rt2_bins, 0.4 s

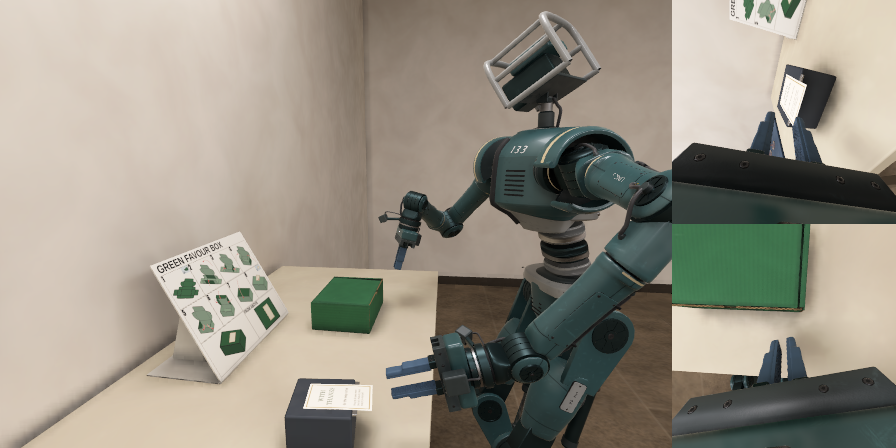R 385 -196 919, 28 0 -96, 1 -100 0, 9. L 477 446 890, 96 -11 -24, -24 3 -97, 26. Base. Camera 558 1087 1266, 2 -99 -16, -100 -1 -4

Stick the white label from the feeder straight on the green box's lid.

0 128 128 128 128 128 128 233 128 130 127 128 128 128 194 128 128 128
